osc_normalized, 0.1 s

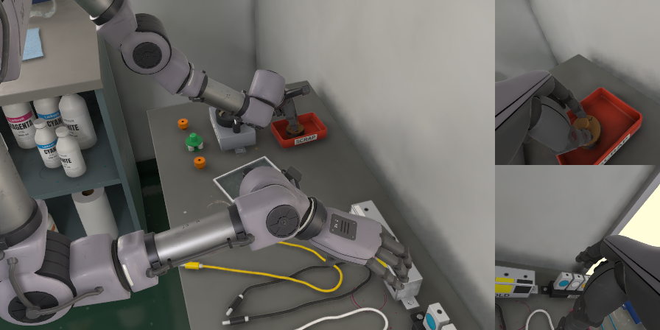R 494 -219 184, 30 -2 -95, 84 -47 27, 96, tips 15 -12 123, 26 105 124, 5 106 125, -16 106 122, -40 102 103. L 568 357 44, 31 -7 -95, -21 -98 0, 7, tips 15 -30 125, 21 -59 126, 5 -45 63, -12 -43 56, -28 -40 51. Base. Camera 207 -662 838, 16 73 -66, 97 -26 -5

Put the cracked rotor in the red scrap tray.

[0.000, 0.000, 0.000, 0.000, 0.000, 0.000, -1.00, 0.000, 0.000, 0.000, 0.000, 0.000, 0.000, 0.000, 0.000, 0.000, 0.000, 0.000, 0.000, 0.000, 0.000, 0.000, 0.000, 0.000, 0.000, 0.000, 0.000, 0.000, 0.85, 0.002, 0.009, 0.001, 0.000, 0.000, 0.000, 0.000, 0.000, 0.000, 0.000, 0.000, 0.000, 0.000, 0.000, 0.000, 0.000, 0.000, 0.000]
